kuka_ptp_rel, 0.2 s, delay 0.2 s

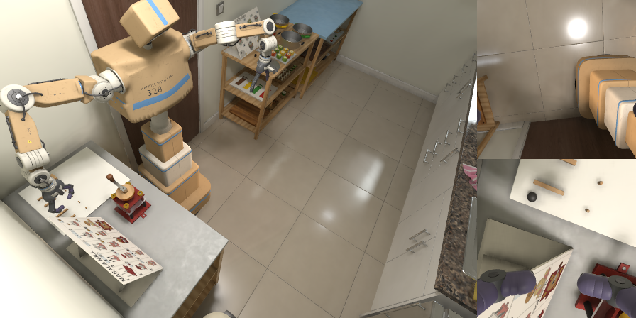R joints 10 114 -55 96 -42 23 -23, 168 -641 208, 2 5 -100, -41 91 4, 31, tips 0 -24 130, 0 24 130. L joints 126 -13 105 91 84 34 -76, 385 413 403, 0 0 -100, 0 -100 0, 126, tips 0 75 146, 0 -74 147. Torso joints 643. Base. Camera 994 -656 1305, -32 52 -79, 77 63 10

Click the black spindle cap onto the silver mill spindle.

R: PTP_REL {A1 -1.90, A2 -7.51, A3 -0.59, A4 -8.01, A5 1.09, A6 -2.12, A7 1.82}
R: GRIP(30.5)
L: PTP_REL {A1 0.00, A2 0.03, A3 -0.03, A4 0.03, A5 0.01, A6 0.00, A7 -0.06}
